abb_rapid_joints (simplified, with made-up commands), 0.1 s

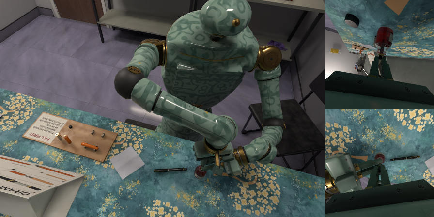R joints 128 14 -108 91 -96 91 -147, 526 -15 898, 1 0 -100, 20 -98 0, 8. L joints 52 20 -35 106 -129 82 123, 525 -11 851, 11 -88 -47, 99 12 0, 8. Torso joints 174. Base. Camera 810 -183 1563, -62 1 -79, -2 100 3
T_ROB_R: MoveAbsJ [128.1,13.7,-108.4,90.7,-96.0,91.4,-147.2], v10, fine, tool0;
T_ROB_R: g_MoveTo 7.7;
T_ROB_L: MoveAbsJ [51.6,19.8,-35.0,106.3,-128.6,82.2,122.8], v10, fine, tool0;
T_ROB_L: g_MoveTo 8.3;
Set_torso [173.7];
Set_base [0.0,0.0,0.0];

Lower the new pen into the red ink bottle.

T_ROB_R: MoveAbsJ [127.6,13.6,-107.8,90.7,-97.0,92.3,-120.2], v30, fine, tool0;
T_ROB_R: g_MoveTo 6.4;
T_ROB_L: MoveAbsJ [51.6,19.8,-35.0,106.4,-128.7,82.1,122.7], v10, fine, tool0;
T_ROB_L: g_MoveTo 6.3;
